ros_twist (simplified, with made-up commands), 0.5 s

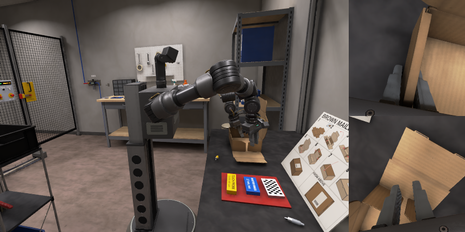R 554 -201 94, 14 15 -98, -79 -58 -20, 19. L 562 116 24, 40 -2 -92, -6 -100 0, 16. Base. Camera 282 -1149 476, -13 96 -24, 99 13 -5

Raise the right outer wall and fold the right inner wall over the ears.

right_twist: {linear: {x: -0.009, y: -0.078, z: -0.005}, angular: {x: 0.06, y: -0.01, z: 0.68}}
right_gripper: {position: 0.009}
left_twist: {linear: {x: 0.000, y: 0.000, z: 0.000}, angular: {x: 0.00, y: -0.01, z: -0.01}}
left_gripper: {position: 0.000}
cmd_vel: {linear: {x: 0.000, y: 0.000}, angular: {z: 0.000}}
